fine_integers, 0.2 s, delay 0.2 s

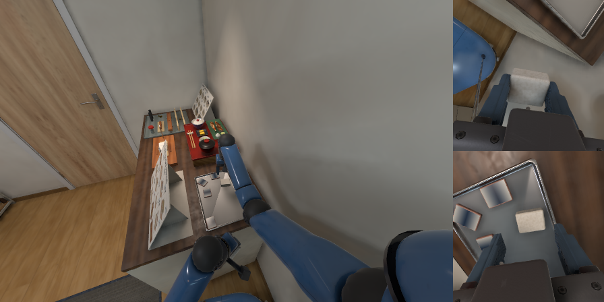R 671 -93 937, 10 2 -99, -1 -100 -2, 70. L 295 -60 934, 26 -33 -91, 48 -77 42, 49. Base. Head -9 41. Camera 113 -13 1569, 75 -12 -65, -15 -99 0
67057,-9271,93654,-31188,186,-1578,6978,29514,-5988,93380,26193,7702,2211,4947,0,0,0,-1552,7109

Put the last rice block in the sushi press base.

66581,-9398,87842,-31408,702,-92,7030,29540,-5971,93380,26168,7717,2187,4879,7,-9,1,-1551,7109
